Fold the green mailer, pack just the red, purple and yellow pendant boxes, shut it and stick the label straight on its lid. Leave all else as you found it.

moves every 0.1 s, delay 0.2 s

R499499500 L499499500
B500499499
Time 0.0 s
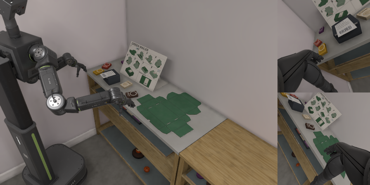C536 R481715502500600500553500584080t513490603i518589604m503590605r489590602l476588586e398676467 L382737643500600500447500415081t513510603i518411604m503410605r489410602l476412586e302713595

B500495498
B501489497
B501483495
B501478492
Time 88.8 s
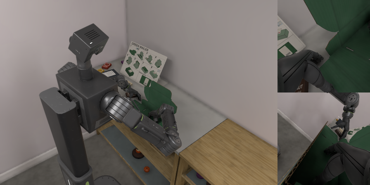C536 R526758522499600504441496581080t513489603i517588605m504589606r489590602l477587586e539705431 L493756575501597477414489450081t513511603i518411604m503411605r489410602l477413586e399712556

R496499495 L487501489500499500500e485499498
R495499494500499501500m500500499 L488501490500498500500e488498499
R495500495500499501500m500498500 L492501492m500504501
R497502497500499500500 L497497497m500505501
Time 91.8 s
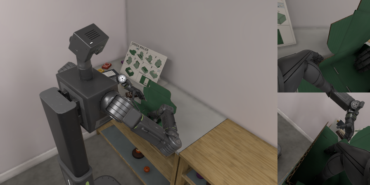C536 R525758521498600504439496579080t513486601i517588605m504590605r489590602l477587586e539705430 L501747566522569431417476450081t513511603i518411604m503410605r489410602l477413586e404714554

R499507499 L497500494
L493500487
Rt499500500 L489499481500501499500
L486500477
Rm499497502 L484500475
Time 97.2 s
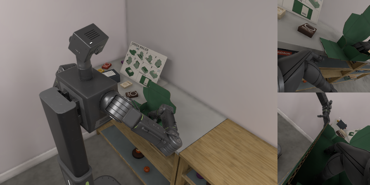C536 R524758521498600504439496579080t512486601i517588605m503590605r489590602l477587586e539704430 L459763561547537420422476443081t512511603i518415605m504410605r489410602l477413586e370714536

L515485488
L513474492501501499500
Rm500497502 L512467494503503498500i500496499
L517465496506505497500i501495498
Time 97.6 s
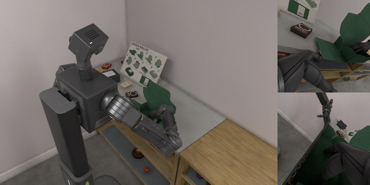C536 R524758521498600504439495579080t513486601i517588605m503590606r489590602l477587586e539704430 L464760557548537420422476442081t512511603i517415605m504410605r489410602l477413586e370714536

L524467497508507496500i501494498
L532473501509507496500
R500509498 L538479505509506496500i501494498
L540487510507504498500
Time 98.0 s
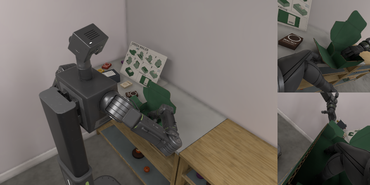C536 R524758521498600504439495579080t513486601i517588605m503589606r489590602l477587586e539705430 L470748555544541420418483446081t512511603i517413605m504410605r489410602l477413586e369712539

L541494514506502499500
L541499517505500500500
L541502517504498501500
Rt499500500 L541505513501497501500i502499500
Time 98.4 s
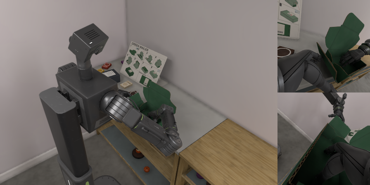C536 R524758521498600504439495579080t513486601i517588605m503590605r489590602l477587586e539704430 L484744559541547422415490449081t512511603i517409604m504410605r489410602l477413586e380714545

L541507508499497501500
L539507497496503501500
Rm500497501 L536506487494509501500i501500500
L530505480493513501500i499502501
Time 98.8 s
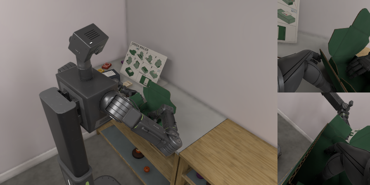C536 R524758521498600504439495579080t512486601i517588605m503590605r489590602l477587586e539704430 L499746563543548423416489447081t512511603i519409603m504410605r489410602l477413586e394716549

L525504479493513501500
L516500485492508502500t501496501
L508496492491501504500t501495502
L502493498490496506500t501494502
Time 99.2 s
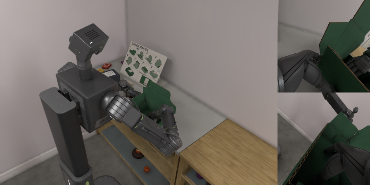C536 R524758521498600504439495579080t512486601i517588605m503590605r489590602l477587586e539705430 L509747557530541414409484461081t513514602i518410604m504410605r489410602l477413586e409717550

R499508499t501500500 L501491500489494507500
Rm500497503 L502491500488494507500t503495502
L503492500488494508500e498497505
L504493499488493508500t503498501
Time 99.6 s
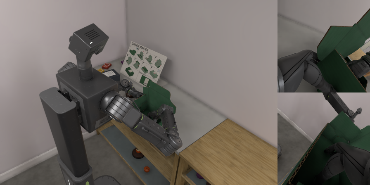C536 R524758521498600504439496579080t512486601i517588605m503590604r489590602l477587586e539705430 L510744555530532410412473461081t511510603i518411604m504410605r489410602l477413586e412716550

L504494499489492507500
L505496496491491503500t504499500
Rm500497502 L506499493494491499500t505500500
Rt499500500 L506502490497490494500
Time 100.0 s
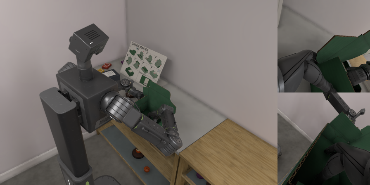C536 R524758521498600504439495579080t513486601i517588605m503590605r489590602l477587586e539705430 L512742555536522409419459458081t511509604i518411604m504410605r489410602l477413586e411716552

L505505489500491491500t507500501
L504508489504492490500
L504510489507494492500t507499500
Rm500498502 L503511491510496497500
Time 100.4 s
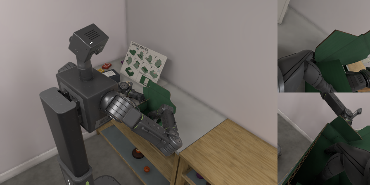C536 R524758521498600504439495579080t512486600i517588605m504589605r489590602l477587586e539705430 L514742553547516413421464451081t512510603i518411604m504410605r489410602l477413586e409719547

L501512493512497502500t502499500l499498499
L500510496511498505500t499499500
Rm500498502 L500509498510498506500t497500501
L500506498507499505500
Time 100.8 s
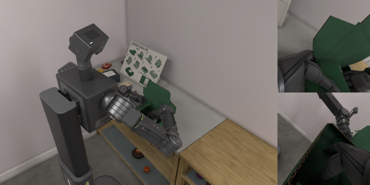C536 R524758521498600504439495579080t512486600i517588605m504589605r489590602l477587586e539705430 L515746551551524417422472444081t519510603i518411604m504410605r489410602l477412586e407721543

Rt500501500m500498502 Lt495501500l500501500
Lt493501499
L500501499t492501499
Lt491501499
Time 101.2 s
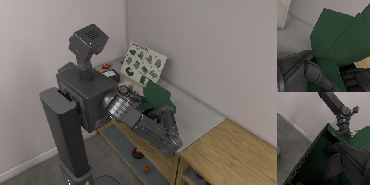C536 R524758521498600504439495579080t512486600i517588605m503590605r489590602l477587586e539705430 L515748551550532420424472441081t519510604i518411604m504410605r489410602l476412586e406720545

Rm500498502 Lt492501499
Lt492501499
Rt500499500 Lt493502498
Lt493503498
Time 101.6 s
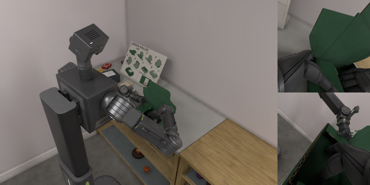C536 R524758521498600504439495579080t512487600i517588605m504590605r489590602l477587586e539705430 L515747550550533420424472441081t514509603i518411604m504410605r489410602l476412585e406720545

Lt494505497
Lt494506497
Lt494506497
R497503499497502498500
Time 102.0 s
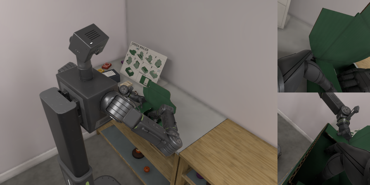C536 R524758521498600504439495579080t512486601i517588605m504590605r489590602l477587586e539705430 L515747550551533420424472441081t512510603i518411604m504410605r489410602l476412585e406720545

R494493499497506499500 Lt495505497
R493479498498507500500t501500500
R495465496502505502500t501502502 Lt496503498
R495458497507500504500t501503503m500501499 Lt496500499
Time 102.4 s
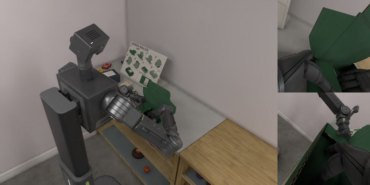C536 R524757521498600503443496582080t512486601i517588605m503589607r489590602l477587586e539705429 L515748551551533420425472441081t511514601i518411604m504410605r489410602l476412585e406720545

R493461501510494507500t500503502
R487472509512493509500 Lt496499500
R480487517513496510500m500501499 Lt497499500
R479503519514497511500
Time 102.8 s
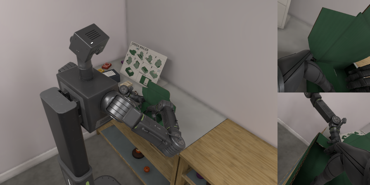C536 R521744521492599512442486580080t513489603i517588605m503589606r489590602l477587586e541702425 L515748550551533420424472441081t511515601i518411604m504410605r489410602l476412585e405720545

R485513514515497512500
R494521508514496511500
R499526504512496509500
R500527502
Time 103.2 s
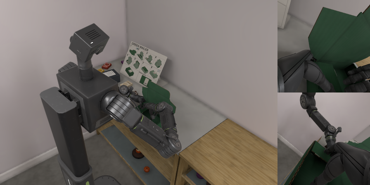C536 R515744528478594528442465573080t513489603i517588605m503590605r489590602l477587586e538706426 L515748551550533420424472441081t512515601i518411604m504410605r489410602l476412585e405720545

R499522502500498500500
R498514501497499497500 L496497501501502499500
R499507501 L491491504503506499500t502498502
R499505500498500498500 L486487510507509500500t504497502
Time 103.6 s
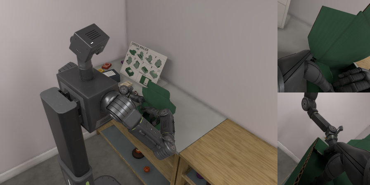C536 R515753529472590533442456569080t513489603i517588605m503591605r489590602l477587586e532711428 L515748550550533420424472441081t509514601i518411604m504410605r489410602l476412585e405720544

Rm500498501 L483488516511510502500t504497502
R499504500m500497501 L485493518514509502500
L490501516514508498500
L496507511513507493500
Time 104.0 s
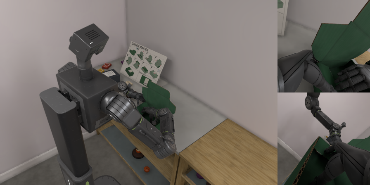C536 R515753529474591531441459569080t513490603i517588605m504591605r489590602l477587586e533711429 L510744554542541419419477446081t512511603i518411604m504410605r489410602l476412585e403718548

Rm500496501 L500511506510507490500
L504512501507506490500
L506510497
Rm499495501 L506507494502502497500
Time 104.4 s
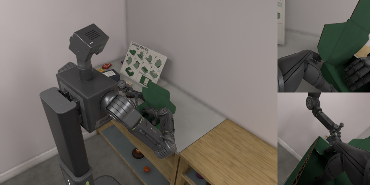C536 R515753529474592531440460570080t513490603i517588605m504591605r489590602l477587586e533711429 L508747558539550422413492452081t513510603i518411604m504410605r489410602l476412585e404717550

L505505494
Rt499499499 L504504495
L502502497
hold
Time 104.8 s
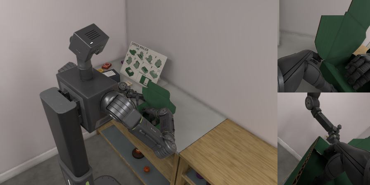C536 R515753529474592531440460569080t513490603i517588605m503590605r489590602l477587586e533711429 L510750557539550422411497454081t513510603i518411604m504410605r489410602l476412585e406718548

Rt499501500
hold
Rt499503501m500497501
Rt499504501
Rt499505501m501498501
Rm501498500
Lt500499500
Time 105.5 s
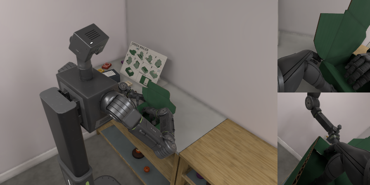C536 R515753529474592530440460570080t513490603i517588605m503589606r489590602l477587586e533711429 L511750556538550422411496454081t512511603i518411604m504410605r489410602l476412585e407718548

Rt499502500
R498504500498500498500m500499500
R497504500494500495500 Lt501498500
R495505501490500491500t500501500m500499500
R494505501487500489500t501501501m500499501 Lt501497500
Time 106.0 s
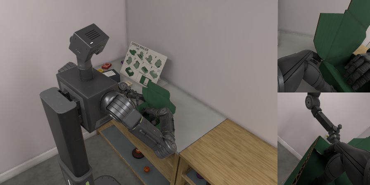C536 R515753529475592529440462570080t512494603i517588605m503589605r489590602l477587586e533711429 L511750556538550422411496454081t512511603i518411604m504410605r489410602l476412585e407718548

R494505503485500487500 Lt501497501
R494504504485500487500t503500501 Lt501496501
R494503506486500488500t501496500m501501500 Lt501494502
R494502506488500489500m500501500
